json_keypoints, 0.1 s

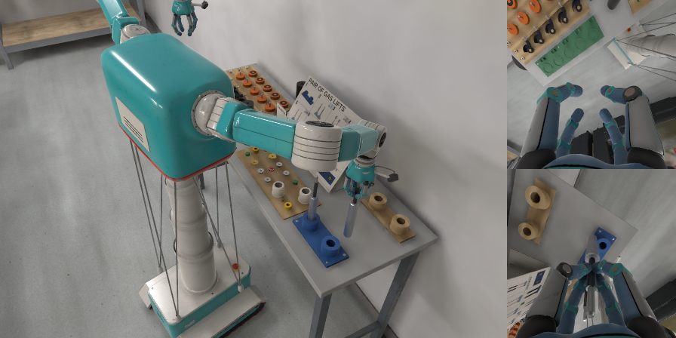R 303 -534 261, 0 -1 -100, -89 46 -1, 5, tips 0 -9 122, 9 0 122, 0 10 123, -9 0 123. L 306 402 439, 0 0 -100, 0 -100 0, 40, tips 0 27 123, 26 0 123, 0 -26 123, -27 0 123. Base. Camera -445 -1003 1120, 45 58 -67, 79 -62 -1
{"right": {"points": [302.8, -532.4, 381.3, 314.4, -539.5, 261.5, 292.0, -527.8, 261.3], "thumb": [0.0, -8.9, 122.3], "index": [9.3, 0.0, 122.4], "middle": [0.0, 9.8, 122.7], "ring": [-9.3, 0.0, 123.3]}, "left": {"points": [306.1, 402.0, 558.5, 306.0, 372.3, 438.5, 306.0, 431.9, 438.6], "thumb": [0.0, 26.7, 123.0], "index": [26.2, 0.0, 123.3], "middle": [0.0, -26.3, 123.3], "ring": [-26.7, 0.0, 123.3]}, "base": [0.0, 0.0, 0.000]}

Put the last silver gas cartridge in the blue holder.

{"right": {"points": [274.2, -522.7, 378.4, 283.2, -528.1, 258.4, 265.4, -518.8, 258.3], "thumb": [0.0, 10.7, 109.0], "index": [-18.4, 0.0, 99.7], "middle": [0.0, -19.2, 99.9], "ring": [21.5, 0.0, 98.4]}, "left": {"points": [306.0, 402.2, 558.5, 306.0, 372.3, 438.5, 306.1, 432.2, 438.5], "thumb": [0.0, 26.9, 123.0], "index": [26.8, 0.0, 123.1], "middle": [0.0, -26.5, 123.1], "ring": [-26.5, 0.0, 122.7]}, "base": [-0.1, 0.0, 0.000]}
